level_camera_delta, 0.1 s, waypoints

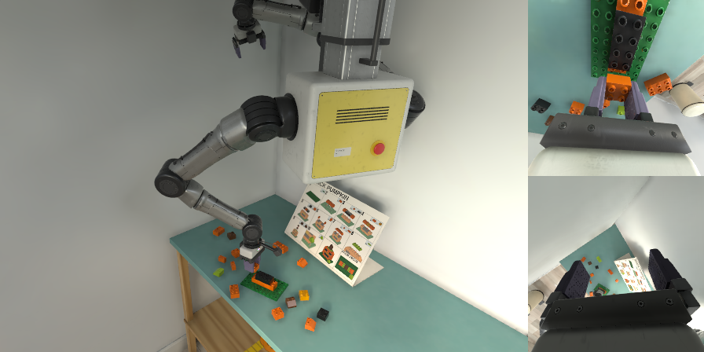R -51 141 1421, 12 85 52, 91 -30 28, 94. L -26 875 1002, 0 100 0, -52 0 -86, 31. Base. Camera 947, 1 44 90, 100 -2 0

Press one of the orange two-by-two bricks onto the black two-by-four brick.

R500501500 L501499500500499500470 B500500500
